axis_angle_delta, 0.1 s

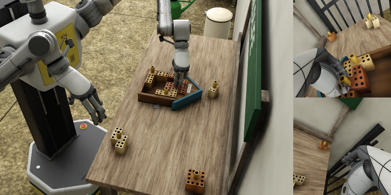R 516 -224 311, 0 0 -100, 100 0 0, 104, tips 9 -10 133, 25 112 135, 7 113 135, -11 113 131. L 553 276 81, 2 -8 -100, -63 77 -7, 15, tips 16 -35 135, 26 -66 136, 7 -64 136, -11 -40 66. Camera 1049 -650 994, -42 58 -70, 82 58 -1

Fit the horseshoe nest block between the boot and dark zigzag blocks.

right position: -0.1 0.0 0.0; rotation: 0.30 -0.93 0.23 0.1
left position: 0.0 -0.2 2.4; gripper: 2.1; thumb: 0.0 0.4 0.0; index: 0.0 -0.5 0.0; middle: 0.0 -0.5 0.0; ring: 0.0 0.0 0.0
